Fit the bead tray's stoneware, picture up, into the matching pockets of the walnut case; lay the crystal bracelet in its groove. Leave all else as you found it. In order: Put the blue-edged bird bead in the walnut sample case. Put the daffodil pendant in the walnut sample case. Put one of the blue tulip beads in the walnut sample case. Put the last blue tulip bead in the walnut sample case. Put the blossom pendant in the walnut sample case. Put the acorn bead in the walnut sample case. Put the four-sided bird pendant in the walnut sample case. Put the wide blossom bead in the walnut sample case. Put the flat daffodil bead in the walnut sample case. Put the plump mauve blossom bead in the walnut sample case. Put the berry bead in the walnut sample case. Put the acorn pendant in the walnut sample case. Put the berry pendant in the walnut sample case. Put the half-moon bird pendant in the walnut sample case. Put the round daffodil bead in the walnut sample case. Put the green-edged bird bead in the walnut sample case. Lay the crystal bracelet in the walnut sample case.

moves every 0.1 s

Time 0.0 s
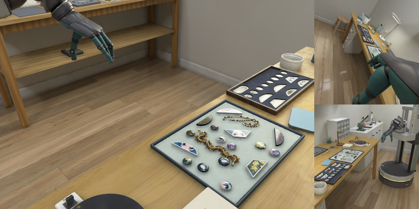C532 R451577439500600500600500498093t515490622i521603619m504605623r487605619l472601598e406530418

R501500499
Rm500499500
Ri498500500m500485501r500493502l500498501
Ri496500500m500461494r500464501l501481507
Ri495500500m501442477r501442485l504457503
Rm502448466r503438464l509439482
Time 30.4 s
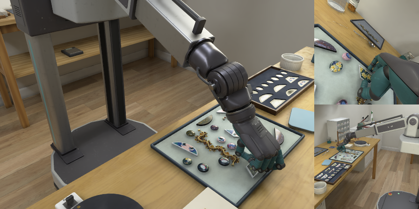C532 R560620368497600503572505430015t517524604i517572605m506536586r491532578l482533570e525560402

R500506499
R500505499
R500499500i500502501
hold
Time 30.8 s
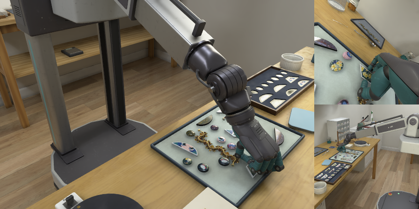C532 R560621368497600503572504430015t517524604i517571604m506536586r491532578l482533570e525561402

R500499499i499502501
hold
hold
hold
R500489499
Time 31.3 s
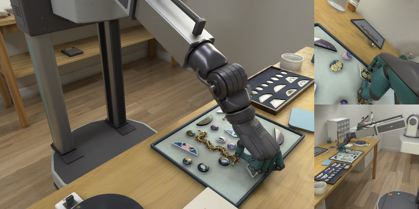C532 R560620368497600503572504430015t517524604i517572605m506536586r491532578l482533570e525560402

R499480499
R499489500501500500500
R500503500
R501508500
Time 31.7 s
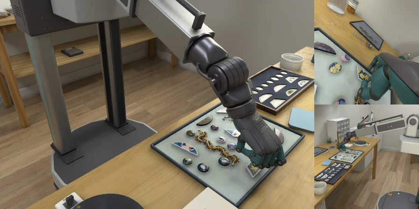C532 R560617368497600504572505430016t517524604i517573605m506536586r491532578l482533570e525557402

R500505499i500499500
R500502499
hold
R500501500
hold
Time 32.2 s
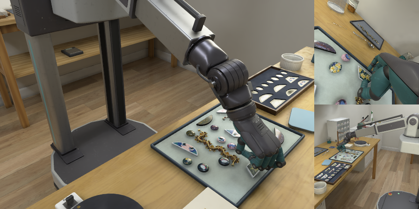C532 R560618368497600504572505430015t517524604i517572605m506536586r491532578l482533570e525558402

hold
hold
R500501500
R499503500500499500500
R499505499
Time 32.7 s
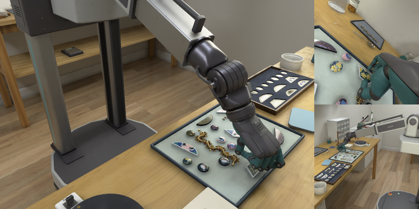C532 R560619369497600503572505431015t517524604i517572605m506536586r491532578l482533570e525559402

R500506499
R500506500
R500506500
R500506500
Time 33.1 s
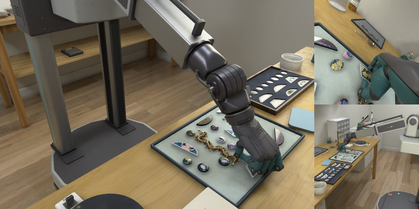C532 R560621368497600503572505431015t517523604i517571605m506536586r491532578l482533570e525561402

R500500499i500501500
hold
hold
hold
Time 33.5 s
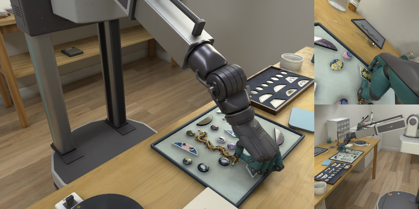C532 R560621368497600503572505431015t517523604i517571605m506536586r491532578l482533570e525561402

Ri500501501
hold
Ri499502501
hold
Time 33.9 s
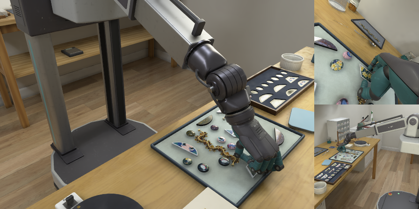C532 R560621368497600503572505431015t517523604i517572605m506536586r491532578l482533570e525560402

hold
Rt500501500i500499500
Rt501505500i501495500
hold
Ri501495500
Rt500499500i500499500
Rt500502499i500497498m500499499r500499498l501499499
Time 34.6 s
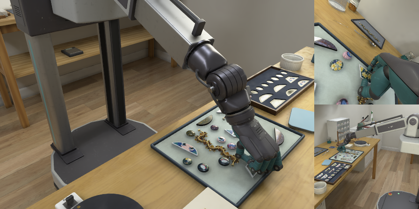C532 R560621368497600503572505431011t518526604i518568606m506536586r491531578l482533570e525560402

Rt500505498i501494497m500498496r500499496l501499497
Rt500506498l502499496
Rt500507498i501493498m500498496r500499496l502499496
Rm500498496r500499496l502500496
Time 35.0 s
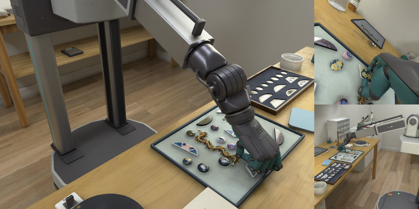C532 R560621368497600503572505431008t517527604i518566604m506534582r491530575l483531565e525560402

R500501500m500498496r500499496l501499496
Ri501494498m500499496r500499496l501499496
Rm500499496r500499496l500499496
Rm500499496r500499496
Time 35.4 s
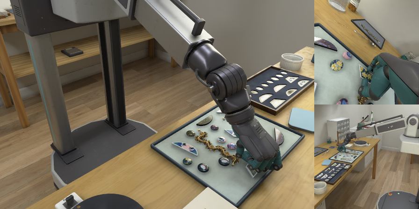C532 R560621368497600503572505431007t517527605i518566605m507532577r492529570l484530560e525560402

Rm500499496r500499496l500500498
Rm500499496r500499496l500501498
hold
R500500500m500500497r500500496l500501499
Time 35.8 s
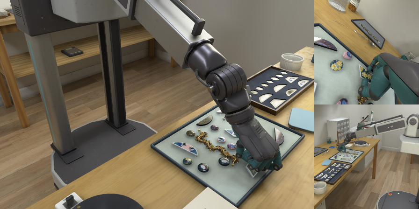C532 R560620368497600503572505431006t517527605i518566605m507531573r492528567l483531557e525560402

R500491500
R501481502
R506472510500501499500i501493497m500501498r500501498
R512470521499501499500
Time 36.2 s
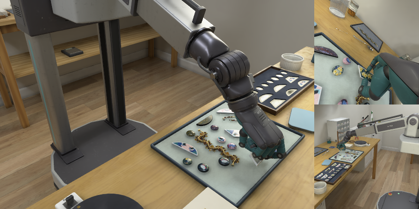C532 R561612372498600503572504430006t517528605i518566605m507532570r492528565l483531557e525554404

R518479532
R522489540499500499500
R524496543
R524499544500501499500
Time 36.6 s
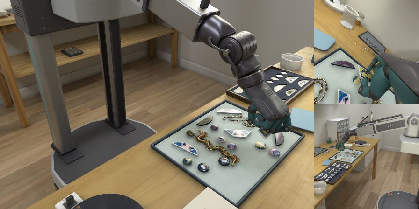C532 R571607389498600501571502430006t517528605i518566605m507532570r492529565l483531557e531549419

R524501544500501499500
R524500544499501499500
R524500544
R524500544500500499500
